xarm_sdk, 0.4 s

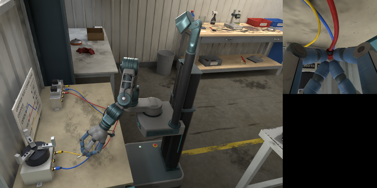R 517 382 98, 62 30 -72, 15 86 49, 6, tips 0 -17 155, 19 0 156, 0 8 151, -10 0 152. Base. Camera 416 1074 928, -20 -80 -56, -98 19 7
arm.set_servo_cartesian([517.4, 381.6, 97.7, 145.8, 29.1, 151.5])
arm.set_gripper_position(34)
arm.move_thumb(0.0, -17.3, 155.4)
arm.move_index(19.4, 0.0, 156.2)
arm.move_middle(0.0, 8.2, 151.5)
arm.move_ring(-10.2, 0.0, 152.0)
base.move(0.0, 0.0, 0.0)

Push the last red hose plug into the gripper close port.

arm.set_servo_cartesian([575.0, 375.1, 79.9, 145.7, 29.5, 133.4])
arm.set_gripper_position(0)
arm.move_thumb(0.0, -3.3, 148.2)
arm.move_index(-6.1, 0.5, 141.2)
arm.move_middle(0.0, -5.4, 142.5)
arm.move_ring(3.9, 0.0, 143.0)
base.move(0.1, 0.0, 0.0)
